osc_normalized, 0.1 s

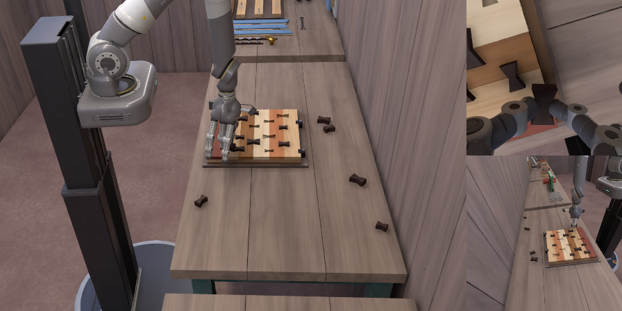R 386 88 89, -3 -7 -100, -40 -91 8, 10, tips 0 -19 176, 30 95 176, 0 15 178, -30 94 176. Base. Camera 419 -1309 1077, -1 80 -60, 100 -2 -4

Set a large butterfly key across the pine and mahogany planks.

[-0.010, 0.173, -0.003, 0.000, -0.006, 0.099, 1.00, 0.000, 0.000, 0.000, 0.000, 0.000, 0.000, 0.000, 0.000, 0.000, 0.000, 0.000, 0.000, 0.000, 0.000, 0.000]
